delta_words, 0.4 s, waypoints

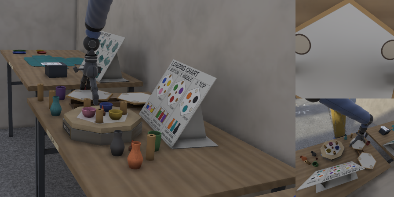R -250 462 1734, 0 100 -1, -38 1 93, 152, tips 0 -112 163, 15 112 164, -15 112 164. Base. Camera 507, 2 25 97, 100 -7 0

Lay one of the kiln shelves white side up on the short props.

R right 10 up 38 near 32 tipaway 0t500519510i500484509m500482510
